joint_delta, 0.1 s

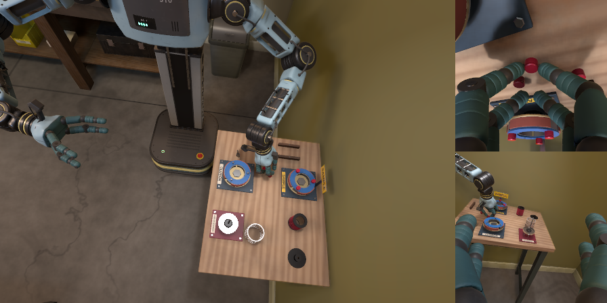R joints 75 59 -89 91 -3 49 151, 531 -102 307, 15 99 -7, 95 -12 29, 112, tips 19 -66 131, 19 66 131, -19 66 131, -19 -66 131. L joints 9 63 -30 104 35 -82 11, 423 442 23, 14 36 -92, -94 34 -1, 13, tips 18 15 131, 19 -15 132, -19 -10 131, -19 11 131. Torso joints 763. Base. Camera 803 239 906, -44 4 -90, -10 99 9

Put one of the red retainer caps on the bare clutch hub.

L500499499499499500500499t500500500i500501500m500505500r500494500 B500500500
